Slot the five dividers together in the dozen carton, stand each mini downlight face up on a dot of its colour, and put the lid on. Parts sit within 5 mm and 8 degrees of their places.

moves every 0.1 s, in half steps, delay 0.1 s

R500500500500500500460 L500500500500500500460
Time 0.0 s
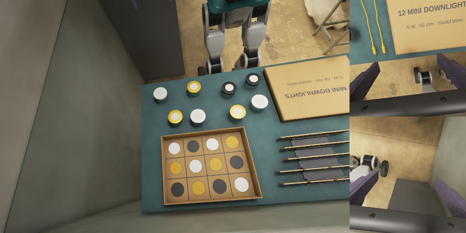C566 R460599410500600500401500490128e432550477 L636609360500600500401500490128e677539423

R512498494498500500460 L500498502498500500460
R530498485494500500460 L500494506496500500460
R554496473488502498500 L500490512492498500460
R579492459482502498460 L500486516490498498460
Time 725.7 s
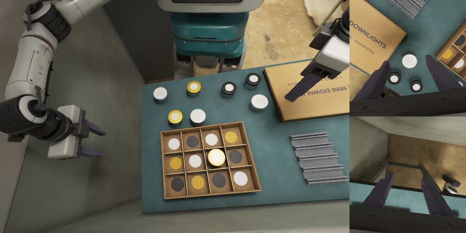C566 R416625279500600500491500600063e398566352 L566606310500600500436500423080e635546340

L478554518
L470572525
L466584529e482504472
L466590529e471502464
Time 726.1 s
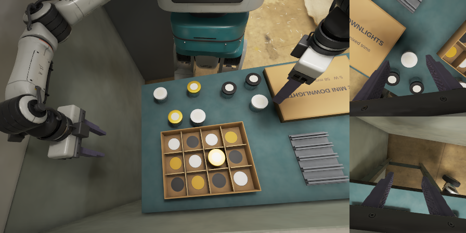C566 R416625279500600500491500600063e398566352 L562617314500600500436500423080e633547337

L472586524
L478574518
L488556510
L494538504
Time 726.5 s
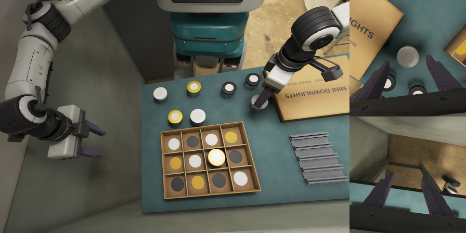C566 R416625279500600500491500600063e398566351 L556635319501600500436500423080e627549329

L498520502
hold
L500500500
hold
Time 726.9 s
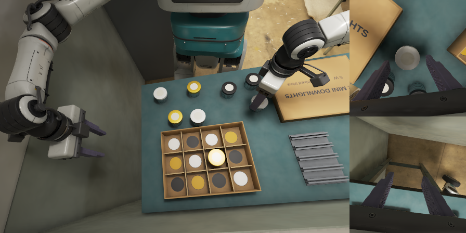C566 R416625279500600500491500600063e398566351 L555641320500600500436500423080e626551327

L500496498
L504484494
L510468490
L518448486
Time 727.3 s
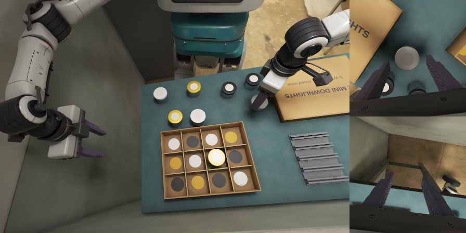C566 R416625279500600500491500600063e398566352 L555638319500600500436500423080e627551328

L524430482e525484536
L530414477e525482540
L532406473
L530412475
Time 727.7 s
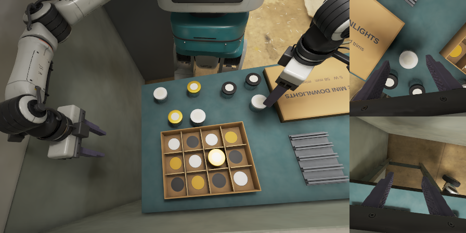C566 R416625279500600500491500600063e398566352 L561622315499600500436499423080e632548335

L526426480
L518446484
L512464488
L506482494
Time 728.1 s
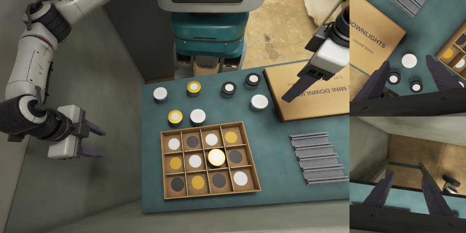C566 R416625279500600500491500600063e398566352 L566607311499600500436500423080e635547340

L502494498
hold
hold
L494516506
L486534512
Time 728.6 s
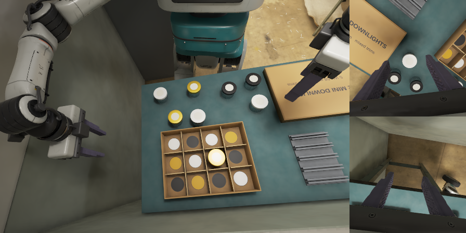C566 R416625279500600500491500600063e398566352 L566606310500600500436500423080e635546340

L478554518e492498488
L470570525
L466584529
L466592529
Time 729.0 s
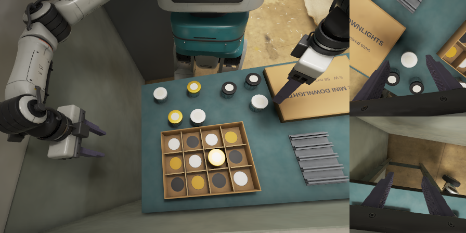C566 R416625279500600500491500600063e398566352 L562617314500600500436500423080e633546337

L472586524
L478574518e475510468
L488556510
L494538504
